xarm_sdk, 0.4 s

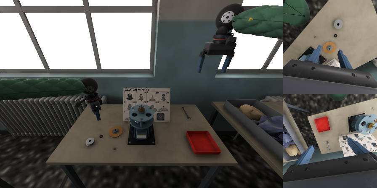R 663 -344 541, 0 0 -100, 0 100 0, 110. L 662 279 245, 0 0 -100, 82 58 0, 54. Base. Head 0 30. Camera 152 0 705, 86 0 -51, 0 -100 0
right.set_servo_cartesian([663.4, -343.8, 541.0, -180.0, -0.2, 180.0])
right.set_gripper_position(850)
left.set_servo_cartesian([662.2, 279.4, 244.7, 179.9, 0.1, 125.3])
left.set_gripper_position(420)
base.move(0.0, 0.0, 0.0)
head.move(0.0, 30.1)

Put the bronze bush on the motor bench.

right.set_servo_cartesian([663.3, -344.7, 541.1, -180.0, -0.1, 180.0])
left.set_servo_cartesian([685.1, 174.4, 293.7, 179.9, -0.1, 118.1])
base.move(-0.1, 0.0, 0.0)
head.move(-0.1, 30.2)
